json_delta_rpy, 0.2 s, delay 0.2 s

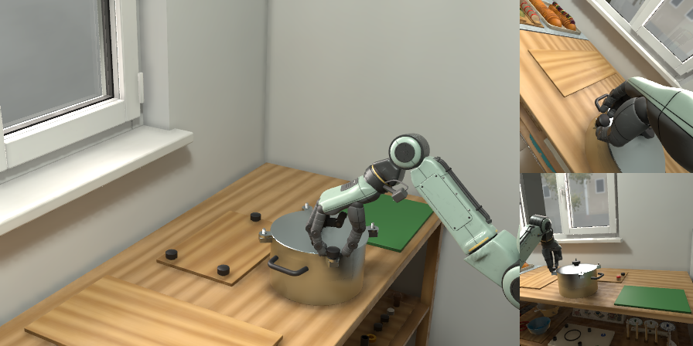R 446 138 939, 5 3 -100, 79 61 6, 31, tips 19 31 148, 31 81 150, 8 81 150, -13 48 80. Base. Camera -448 1210 1662, 67 -64 -37, -68 -73 2

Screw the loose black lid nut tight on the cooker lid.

{"arm": {"position": {"x": -0.5, "y": 0.1, "z": -0.2}, "rotation": {"roll": 0.0, "pitch": 0.0, "yaw": -1.9}, "grip": 0.16, "thumb": {"thumb_x": 0.1, "thumb_y": 1.7, "thumb_z": 0.0}, "index": {"index_x": 0.0, "index_y": -2.7, "index_z": 0.1}, "middle": {"middle_x": 0.0, "middle_y": -2.0, "middle_z": 0.1}}}
